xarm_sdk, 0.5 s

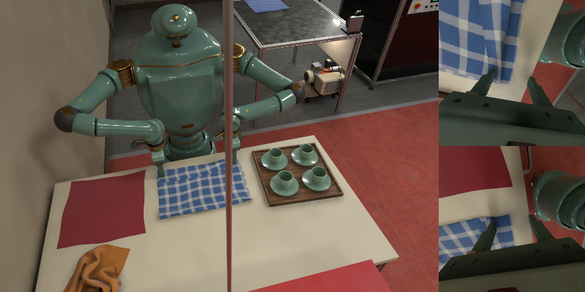R 390 -150 816, 1 0 -100, -100 1 -1, 70. L 393 152 818, -1 1 -100, -100 -2 1, 70. Base. Camera 1304 -94 1774, -71 15 -69, 23 97 -2
right.set_servo_cartesian([390.1, -150.0, 816.4, -179.6, 0.3, -90.4])
right.set_gripper_position(541)
left.set_servo_cartesian([392.9, 152.2, 817.9, 179.7, 0.3, -89.0])
left.set_gripper_position(539)
base.move(0.0, 0.0, 0.0)

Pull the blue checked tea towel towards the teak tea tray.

right.set_servo_cartesian([383.2, -149.9, 815.8, -179.8, 0.2, -90.3])
right.set_gripper_position(540)
left.set_servo_cartesian([385.8, 152.2, 817.2, 179.6, 0.4, -89.0])
base.move(-0.1, 0.0, 0.0)
